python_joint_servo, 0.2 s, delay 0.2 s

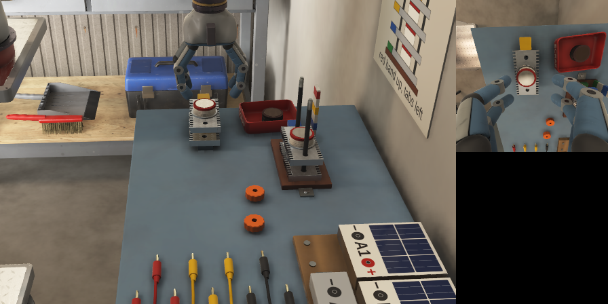R joints 10 31 124 -1 25 -9, 677 -76 948, 1 -1 -100, 100 0 1, 66, tips 18 -41 147, 18 41 146, -18 41 146, -18 -41 146. Torso joints 500. Camera 630 -1082 1455, 7 84 -54, 100 -7 1
arm.servo_j([0.167, 0.539, 2.165, -0.009, 0.428, -0.154])
arm.gripper.move(0.066)
arm.move_thumb(0.018, -0.041, 0.147)
arm.move_index(0.018, 0.041, 0.146)
arm.move_middle(-0.018, 0.041, 0.146)
arm.move_ring(-0.018, -0.041, 0.146)
torso.move(0.500)

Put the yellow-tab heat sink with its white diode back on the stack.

arm.servo_j([0.153, 0.557, 2.202, -0.006, 0.374, -0.143])
arm.move_middle(-0.018, 0.042, 0.146)
arm.move_ring(-0.018, -0.042, 0.146)
